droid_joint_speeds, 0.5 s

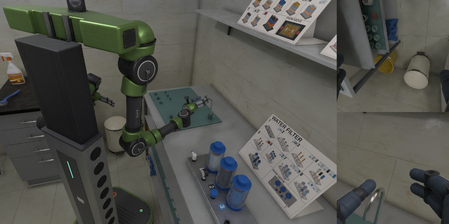R joints 21 -13 108 81 -37 -16, 587 -343 223, 91 -34 25, -42 -84 35, 47, tips 0 -32 145, 12 31 146, -12 32 147. L joints 6 -32 144 -23 -109 -63, 301 255 105, 41 -17 -90, -51 78 -37, 126, tips 0 75 145, 12 -74 147, -12 -74 147. Torso joints 695. Base. Camera -538 -682 883, 74 38 -56, 48 -88 4

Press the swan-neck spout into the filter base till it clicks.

[-0.25, 0.20, -0.45, 0.47, 0.29, 0.11, 0.63, 0.000, 0.000, 0.000, 0.000, 0.000, 0.000, 0.000, 0.000, 0.000, 0.00, 0.00, 0.00, 0.00, 0.00, 0.00, 0.00, 0.000, 0.000, 0.000, 0.000, 0.000, 0.000, 0.000, 0.000, 0.000, 0.000, 0.000, 0.000, 0.000]
